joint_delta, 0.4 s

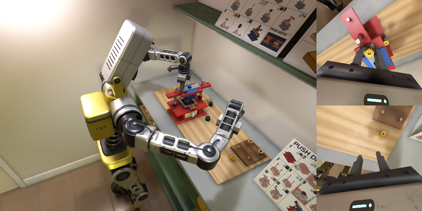R joints 85 47 -78 83 86 -98 5, 512 -280 185, 1 0 -100, 50 -86 0, 40. L joints 97 30 -84 90 96 -100 -162, 471 114 246, 0 0 -100, 69 72 0, 32. Torso joints 476. Base. Camera -76 -742 987, 30 68 -66, 91 -41 0

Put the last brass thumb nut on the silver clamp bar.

R456473492398466554545500 L529514524501526461507501
